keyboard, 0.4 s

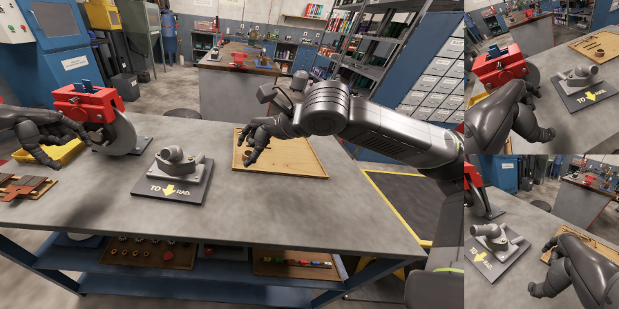R 57 277 360, -40 91 -7, -18 0 98, 47, tips 15 4 123, 15 89 124, 7 44 74, -10 40 66, -21 39 59. L -344 276 308, 40 91 -5, -12 0 -99, 47, tips 15 -4 124, 15 -90 124, 7 -44 74, -10 -40 66, -21 -39 60. Base. Head -26 28. Camera 436, 6 62 78, 100 -9 0

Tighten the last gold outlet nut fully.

esc
